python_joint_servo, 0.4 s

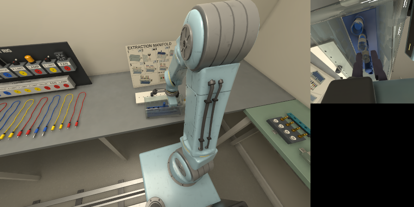R joints -11 13 -18 134 -2 38 76, 395 -28 84, 0 0 -100, -99 15 0, 19. Torso joints 488. Base. Head -15 52. Camera 13 165 608, 60 -16 -79, -26 -97 0
arm.servo_j([-0.184, 0.231, -0.306, 2.344, -0.037, 0.669, 1.322])
arm.gripper.move(0.019)
torso.move(0.488)
base.move(0.000, 0.000, 0.000)
head.move(-0.262, 0.906)

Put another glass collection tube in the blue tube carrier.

arm.servo_j([-0.191, 0.209, -0.313, 2.329, -0.065, 0.712, 1.326])
arm.gripper.move(0.025)
